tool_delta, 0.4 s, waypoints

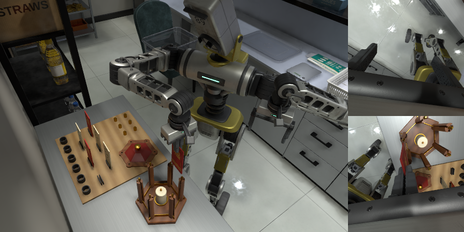R 33 689 564, 0 100 0, -83 0 -55, 2. L 349 656 612, 0 100 0, -88 0 48, 110. Base. Camera 1010, 2 69 72, 100 -3 0

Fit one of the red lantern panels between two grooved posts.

R500502532500500500498 L500500500 B500500500
